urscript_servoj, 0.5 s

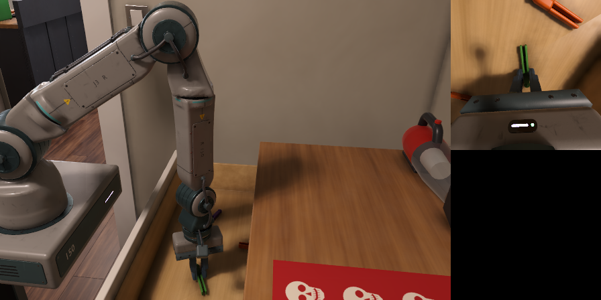R joints -12 51 -1 130 -35 -1 -67, 407 65 706, 0 0 -100, -92 -39 0, 13. Torso joints 521. Camera 556 -612 1404, -11 88 -46, 99 13 0
servoj([-0.2106, 0.8917, -0.0229, 2.2641, -0.6090, -0.0216, -1.1710])
rq_move(224)
set_torso([0.521])

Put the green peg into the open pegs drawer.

servoj([-0.2056, 0.8805, -0.0170, 2.2684, -0.6099, -0.0133, -1.1715])
rq_move(152)
